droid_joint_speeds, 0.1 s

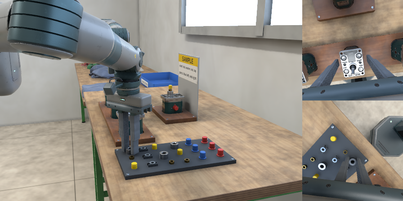R joints 99 65 -114 128 83 -75 25, 461 -344 26, 0 0 -100, -61 79 0, 24. L joints 91 18 -94 112 -91 86 -86, 496 2 72, -1 0 -100, -1 -100 0, 95. Torso joints 721. Base. Camera 310 -1114 368, 26 93 -25, 96 -27 -1

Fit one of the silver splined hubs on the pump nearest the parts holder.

[0.00, 0.00, 0.00, 0.00, 0.00, 0.00, 0.00, 1.00, 0.00, 0.02, 0.00, 0.03, -0.01, -0.01, 0.04, 0.26, -0.001, 0.000, 0.000, 0.00]
